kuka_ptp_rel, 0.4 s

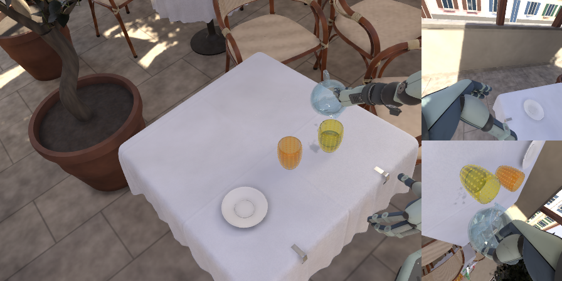R joints 147 -9 -20 124 18 24 -53, 487 -443 196, 9 -92 -37, 92 22 -33, 0, tips 11 32 104, 14 42 104, 3 43 106, -10 51 102. L joints 161 24 64 99 71 -20 58, 505 97 438, 46 -58 -67, -58 -77 27, 81, tips 13 10 103, 18 -89 104, 3 -89 105, -11 -90 102. Torso joints 623. Camera 695 454 1060, 19 -62 -76, -98 -10 -16

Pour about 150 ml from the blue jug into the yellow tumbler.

R: PTP_REL {A1 -1.31, A2 -1.82, A3 1.43, A4 0.79, A5 3.73, A6 1.61, A7 2.87}
